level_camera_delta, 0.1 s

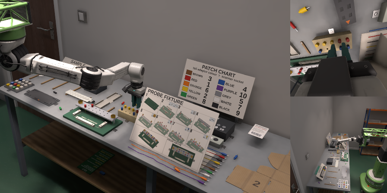R -26 983 1654, 0 100 0, 81 1 -59, 21. Base. Camera 1079, 1 49 87, 100 -3 0

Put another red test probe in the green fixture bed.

R506514500500500499500
